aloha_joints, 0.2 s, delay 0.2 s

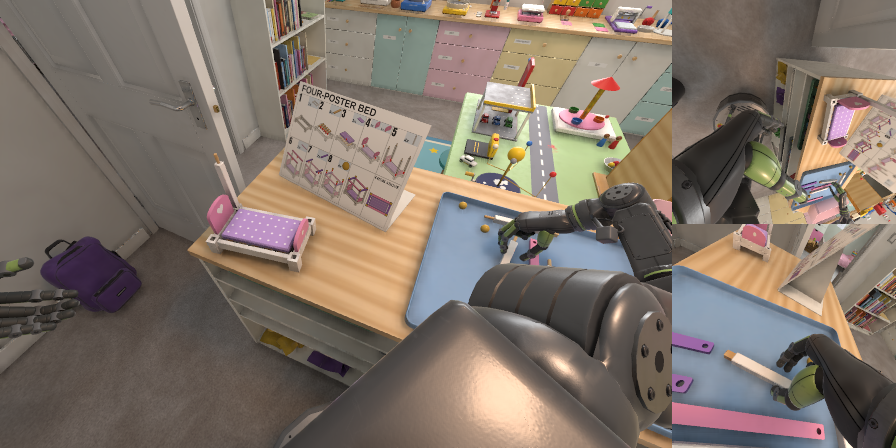R joints -46 47 63 67 99 -86 -72, 128 -644 48, -6 19 -98, 97 26 -1, 29, tips 15 25 125, 24 69 126, 7 69 126, -10 40 66, -21 39 59. L joints -65 135 43 80 162 -62 72, 503 172 247, -24 -95 -18, -18 -14 97, 96, tips 15 12 123, 21 -106 124, 4 -106 125, -13 -107 122, -28 -104 102. Torso joints 453. Base. Head -37 49. Camera 83 -49 618, 52 -39 -76, -61 -80 0
[-1.141, 2.354, 0.744, 1.393, 2.831, -1.087, 1.252, 1.00, 0.015, 0.012, 0.123, 0.021, -0.106, 0.124, 0.004, -0.106, 0.125, -0.013, -0.107, 0.122, -0.028, -0.104, 0.102, -0.812, 0.828, 1.105, 1.171, 1.736, -1.493, -1.252, 0.30, 0.015, 0.025, 0.125, 0.024, 0.069, 0.126, 0.007, 0.069, 0.126, -0.010, 0.040, 0.066, -0.021, 0.039, 0.059, 0.453, 0.000, 0.000, 0.000, -0.651, 0.863]

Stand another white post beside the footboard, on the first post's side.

[-1.141, 2.354, 0.744, 1.393, 2.831, -1.087, 1.252, 1.00, 0.015, 0.012, 0.123, 0.021, -0.106, 0.124, 0.004, -0.106, 0.125, -0.013, -0.107, 0.122, -0.028, -0.104, 0.102, -0.807, 0.827, 1.099, 1.175, 1.734, -1.489, -1.250, 0.30, 0.015, 0.025, 0.125, 0.024, 0.069, 0.126, 0.007, 0.069, 0.126, -0.010, 0.040, 0.066, -0.021, 0.039, 0.059, 0.453, 0.000, 0.000, 0.000, -0.650, 0.863]
